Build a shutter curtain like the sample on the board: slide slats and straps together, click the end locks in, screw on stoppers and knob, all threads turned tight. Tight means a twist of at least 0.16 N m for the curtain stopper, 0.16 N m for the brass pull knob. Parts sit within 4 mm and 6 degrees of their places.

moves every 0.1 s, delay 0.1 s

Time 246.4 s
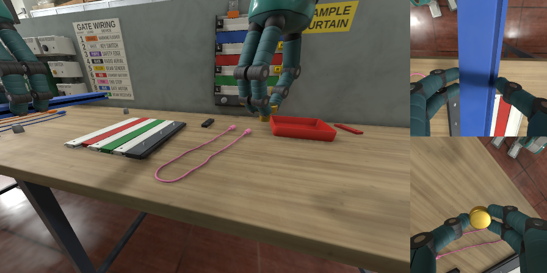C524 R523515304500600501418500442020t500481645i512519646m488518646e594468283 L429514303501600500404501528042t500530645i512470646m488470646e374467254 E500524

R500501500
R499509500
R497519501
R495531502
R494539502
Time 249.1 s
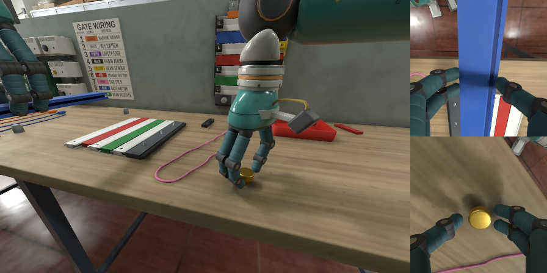C524 R520546305500600500418500442040t500471646i512528646m488528647e590486284 L429514303501600500404501528042t500530645i512470646m488470646e374467254 E500524

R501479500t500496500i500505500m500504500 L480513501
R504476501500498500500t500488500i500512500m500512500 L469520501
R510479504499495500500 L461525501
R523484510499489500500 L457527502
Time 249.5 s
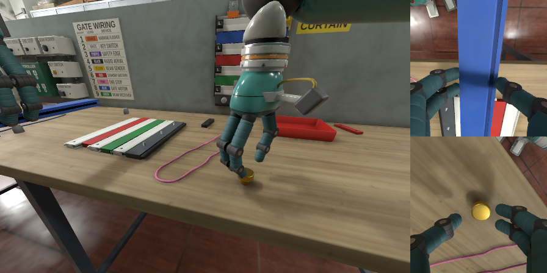C524 R521538306500600500420500440053t500464646i512534646m488534647e592481284 L419521303501600500404501528042t500530645i512470646m488470646e369467246 E500524

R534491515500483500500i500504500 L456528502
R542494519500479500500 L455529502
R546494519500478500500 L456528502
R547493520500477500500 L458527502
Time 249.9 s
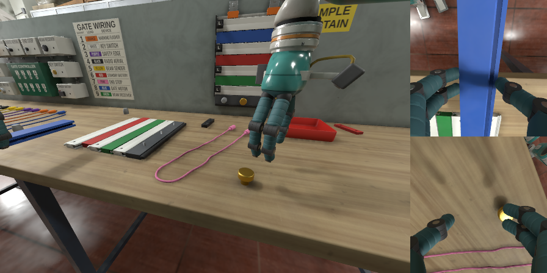C524 R537534313500600500438500421063t500459646i512540646m488539647e604477278 L399534304501600499404501528023t500519643i512479644m488480644e365468237 E500524

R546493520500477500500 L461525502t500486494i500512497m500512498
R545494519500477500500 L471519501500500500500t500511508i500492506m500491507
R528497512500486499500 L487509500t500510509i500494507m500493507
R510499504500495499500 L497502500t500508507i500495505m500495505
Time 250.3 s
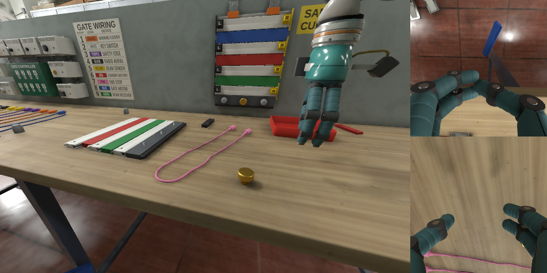C524 R557531321499600500467500406063t500459646i512540646m488539647e612474272 L385543304501600499404501528002t500508641i512488644m488489644e364469234 E500524

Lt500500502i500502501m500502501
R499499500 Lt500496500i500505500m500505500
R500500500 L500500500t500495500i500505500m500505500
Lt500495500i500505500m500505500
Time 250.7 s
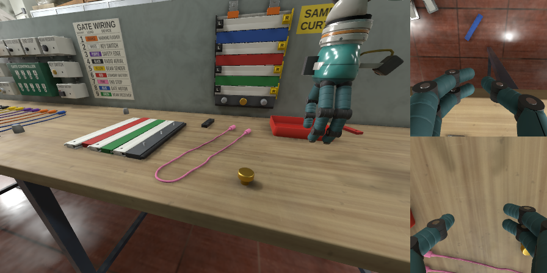C524 R557531321500600500469500405063t500459646i512540646m488539647e612474272 L385543304501600499404501528005t500511645i512488647m488489646e364469234 E500524

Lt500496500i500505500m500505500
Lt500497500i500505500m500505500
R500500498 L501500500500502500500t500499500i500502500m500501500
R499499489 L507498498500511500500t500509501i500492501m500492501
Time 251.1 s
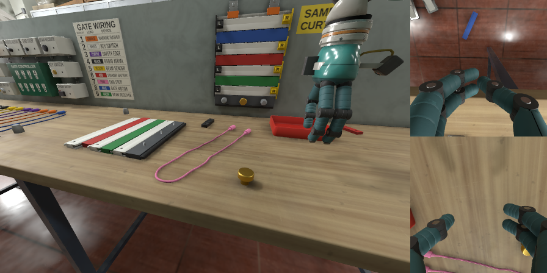C524 R557531321500600500469500405063t500459646i512540646m488539647e612474272 L385543304501600499404501529000t500506645i512494647m488494647e364469234 E500524

R498497478 L515496496500522500500t500526501i500475501m500475501
R497495465 L522493494501535500500t500534500i500471500m500471500
R496494455 L528492492501544500500t500529499i500472499m500471499
R497494452 L530492491500547500500
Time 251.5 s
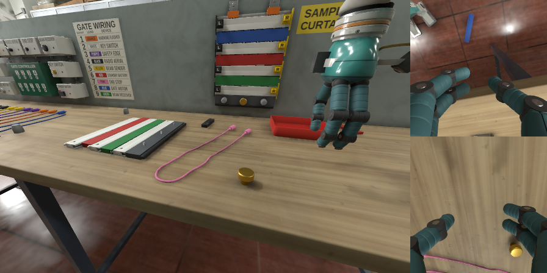C524 R556530309500600500469500405063t500459646i512540646m488539647e618472266 L392541302501600500423501564044t500533647i512471648m488471648e364469235 E500524

R497494455 L531492491500548500500i500490499
R497496466 L531491492501549500500
R498497478 L530491492501549500500
R499498489 L530492492500548500500
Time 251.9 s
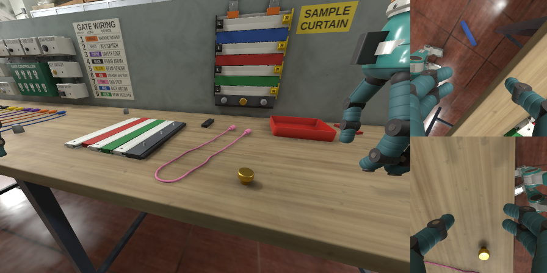C524 R555527291500600500468500405063t500459646i512540646m488539647e622470261 L407537298500600500496500600069t500544645i512458647m488458647e365470238 E500524

L531492492500548500500
L531492491500548500500e505501512
L530492491501549500500
L530492492500549500500
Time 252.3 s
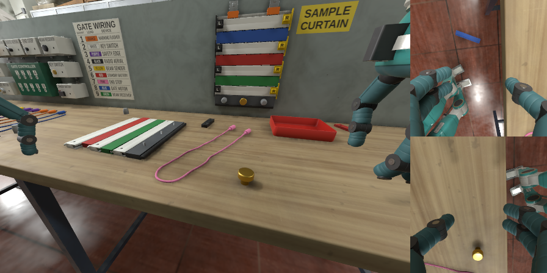C524 R555527290500600500468500405063t500459646i512540646m488539647e622470261 L419534295499600500557501582069t500544645i512457647m488457647e368471243 E500524

L530492492500548500500
L530491492500548499500
L530492491500549499500
L530492492500547500500
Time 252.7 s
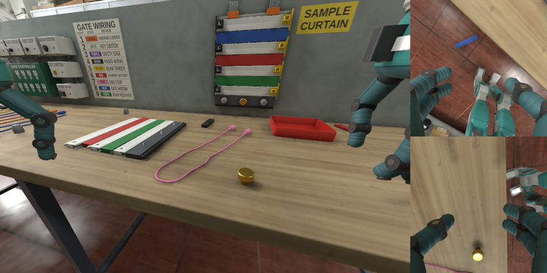C524 R555527290500600500468500405063t500459646i512540646m488539647e622470261 L433530291500600500598500522069t500544645i512457647m488457647e372474251 E500524

L528492493500544500500
L521494494500534500500
L514497496500523500500e507499510
L507499498500512499500
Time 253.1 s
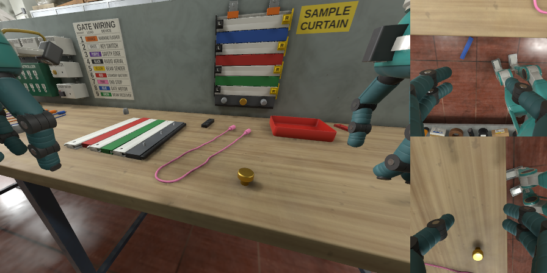C524 R555527290500600500469500405063t500459646i512540646m488539647e622470261 L444527289499600500592501461069t500544645i512457647m488457647e377475258 E500524

L502499499
hold
hold
hold
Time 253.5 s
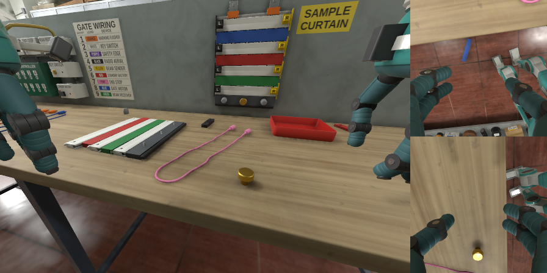C524 R555527290500600500469500405063t500459646i512540646m488539647e622470261 L445527288500600500591500458069t500544645i512457647m488457647e377475258 E500524

B498502499
B495506497
B492510495
B488514493
B484518492
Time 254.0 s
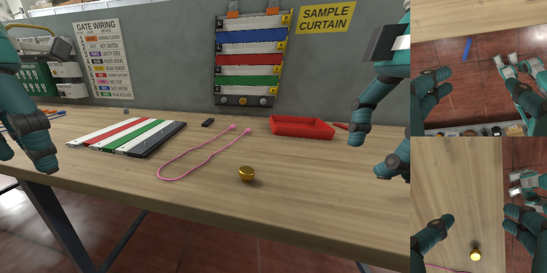C524 R555527290500600500469500405063t500459646i512540646m488539647e622470261 L445527288500600500591500458069t500544645i512457647m488457647e377475258 E500524

B482521490
L499500499 B479524488
B477527487
B475530486
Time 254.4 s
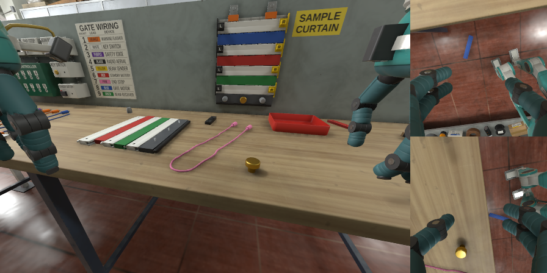C524 R555527290500600499468499405063t500459646i512540646m488539647e621470259 L445527288500600500591500458069t500544645i512457647m488457647e375475257 E500524

B472533484
B470535483
B470536483
B469537482
